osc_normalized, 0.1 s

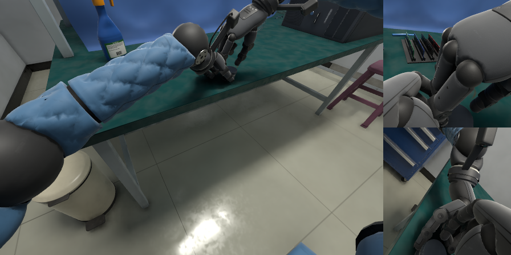R 652 -355 51, 16 1 -99, 10 99 3, 22, tips 17 20 124, 26 72 125, 6 44 75, -13 40 67. L 653 -346 12, -17 -71 -68, -99 14 10, 19, tips 17 -21 123, 26 -69 125, 6 -45 63, -14 -42 56. Camera 314 -40 243, 60 -33 -73, -48 -88 0

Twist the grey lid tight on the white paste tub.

[0.001, 0.000, -0.002, 0.003, -0.006, 0.005, 0.54, 0.000, 0.000, 0.000, 0.000, 0.000, 0.000, 0.000, 0.000, 0.000, 0.000, 0.000, 0.000, 0.000, 0.000, 0.000, 0.000, 0.000, 0.000, 0.91, 0.000, 0.000, 0.000, 0.000, 0.000, 0.000, 0.000, 0.000, 0.000, 0.000, 0.000, 0.000]
